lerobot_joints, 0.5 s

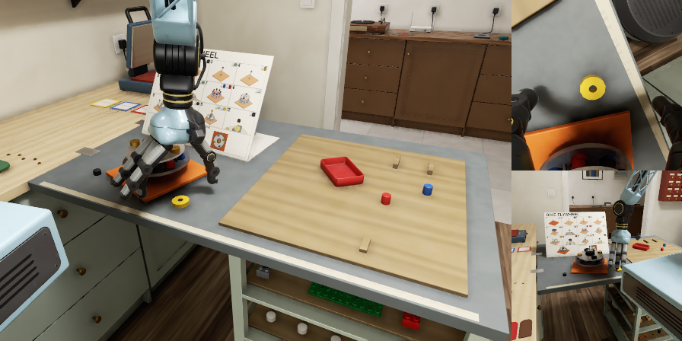R joints 32 40 31 123 -31 31 -118, 565 -40 61, -9 8 -99, -75 65 12, 144, tips 0 -86 176, 30 124 157, 0 82 178, -30 125 157. Torso joints 548. Camera -69 -413 474, 84 25 -48, 28 -96 -2
{"j1.pos": 32.4, "j2.pos": 40.0, "j3.pos": 30.8, "j4.pos": 122.9, "j5.pos": -30.6, "j6.pos": 31.2, "j7.pos": -118.4, "grip.pos": 94, "thumb_x.pos": 0.0, "thumb_y.pos": -85.7, "thumb_z.pos": 176.1, "index_x.pos": 30.3, "index_y.pos": 124.3, "index_z.pos": 156.9, "middle_x.pos": 0.0, "middle_y.pos": 81.5, "middle_z.pos": 178.2, "ring_x.pos": -30.3, "ring_y.pos": 124.7, "ring_z.pos": 157.0, "t1.pos": 548.4}

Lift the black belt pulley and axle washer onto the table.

{"j1.pos": 31.1, "j2.pos": 38.0, "j3.pos": 32.0, "j4.pos": 121.7, "j5.pos": -29.0, "j6.pos": 33.4, "j7.pos": -116.7, "grip.pos": 73, "thumb_x.pos": 0.0, "thumb_y.pos": -71.2, "thumb_z.pos": 176.3, "index_x.pos": 30.3, "index_y.pos": 124.0, "index_z.pos": 157.2, "middle_x.pos": 0.0, "middle_y.pos": 61.1, "middle_z.pos": 178.2, "ring_x.pos": -30.3, "ring_y.pos": 124.2, "ring_z.pos": 156.8, "t1.pos": 548.4}
